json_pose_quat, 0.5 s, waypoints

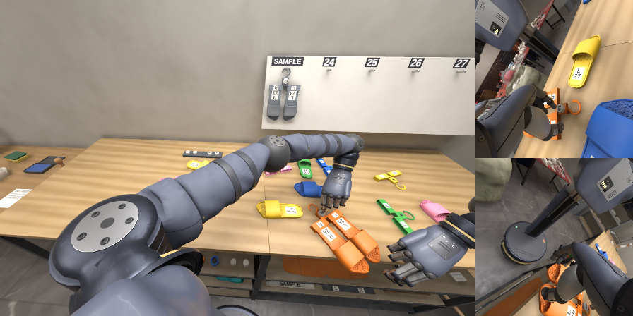R 490 -149 76, 4 13 -99, -95 30 0, 59, tips 14 9 124, 23 83 126, 6 84 125, -10 40 66, -21 39 59. L 574 59 50, 1 -18 -98, 99 10 -1, 18, tips 15 -23 125, 15 -70 126, 7 -44 74, -10 -40 66, -21 -39 60. Base. Head 44 40. Camera 111 59 545, 55 53 -64, 70 -72 0
{"right": {"position": [0.490, -0.149, 0.076], "rotation": [0.053, -0.589, 0.806, 0.039], "gripper": 0.059, "thumb": [0.014, 0.009, 0.124], "index": [0.023, 0.083, 0.126], "middle": [0.006, 0.084, 0.125], "ring": [-0.010, 0.040, 0.066], "little": [-0.021, 0.039, 0.059]}, "left": {"position": [0.574, 0.059, 0.050], "rotation": [0.063, 0.667, 0.739, -0.065], "gripper": 0.018, "thumb": [0.015, -0.023, 0.125], "index": [0.015, -0.070, 0.126], "middle": [0.007, -0.044, 0.074], "ring": [-0.010, -0.040, 0.066], "little": [-0.021, -0.039, 0.060]}, "base": [0.000, 0.000, 0.000], "head": [0.769, 0.697]}

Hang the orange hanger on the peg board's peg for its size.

{"right": {"position": [0.497, -0.145, 0.076], "rotation": [0.046, -0.542, 0.838, 0.039], "gripper": 0.049, "thumb": [0.015, 0.014, 0.124], "index": [0.023, 0.078, 0.126], "middle": [0.006, 0.079, 0.125], "ring": [-0.010, 0.040, 0.065]}, "left": {"position": [0.573, 0.058, 0.056], "rotation": [0.057, 0.641, 0.763, -0.062], "index": [0.016, -0.070, 0.126]}}
